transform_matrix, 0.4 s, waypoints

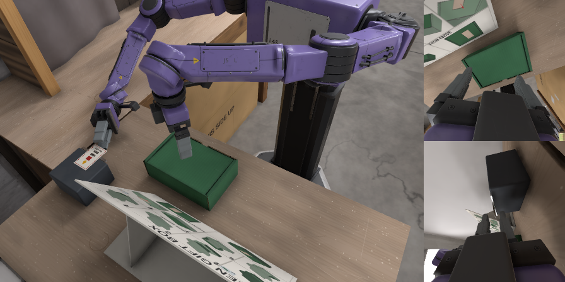R 676 -292 76, 75 66 0, 0 0 -100, 24. L 591 -35 186, 1 0 -100, -49 -87 -1, 94. Camera 907 373 737, -48 -46 -75, -63 77 -6
right matrix: 0.657 -0.003 0.754 0.676 -0.754 0.000 0.657 -0.292 -0.002 -1.000 -0.002 0.076; gripper: 0.024
left matrix: 0.870 -0.493 0.005 0.591 -0.493 -0.870 0.003 -0.035 0.003 -0.005 -1.000 0.186; gripper: 0.094

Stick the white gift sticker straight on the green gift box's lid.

right matrix: 0.654 -0.006 0.757 0.689 -0.757 -0.001 0.654 -0.281 -0.003 -1.000 -0.005 0.076
left matrix: 0.870 -0.493 0.004 0.591 -0.493 -0.870 0.002 -0.035 0.003 -0.004 -1.000 0.186
